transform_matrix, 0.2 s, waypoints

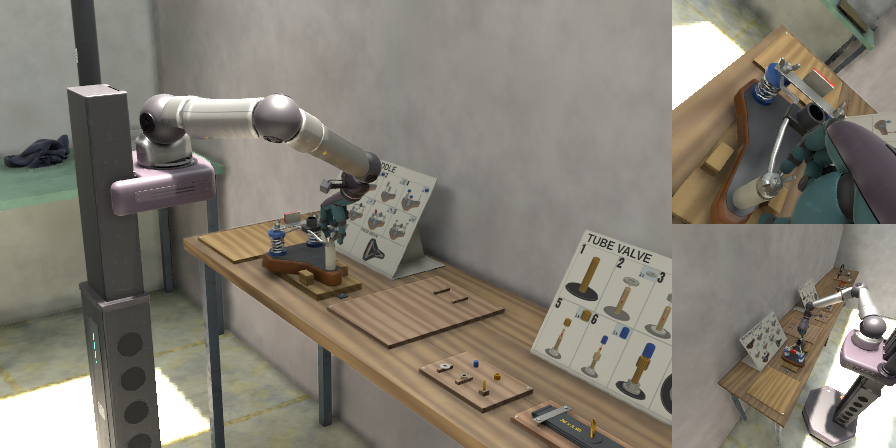R 451 -122 142, 0 0 -100, -5 100 0, 26, tips 15 19 125, 14 76 126, 6 44 74, -10 40 66, -21 39 60. Base. Camera -671 -1841 867, 52 79 -32, 83 -55 -1
matrix: -0.999 -0.050 -0.002 0.451 -0.050 0.999 0.003 -0.122 0.002 0.003 -1.000 0.142; gripper: 0.026; thumb: 0.015 0.019 0.125; index: 0.014 0.076 0.126; middle: 0.006 0.044 0.074; ring: -0.010 0.040 0.066; little: -0.021 0.039 0.060
base: 0.000 0.000 0.000

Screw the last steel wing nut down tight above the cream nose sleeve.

matrix: -0.982 -0.188 -0.004 0.448 -0.188 0.982 0.003 -0.119 0.003 0.004 -1.000 0.140; gripper: 0.025; thumb: 0.015 0.019 0.124; index: 0.015 0.074 0.126; ring: -0.010 0.040 0.065
base: 0.001 0.000 0.000
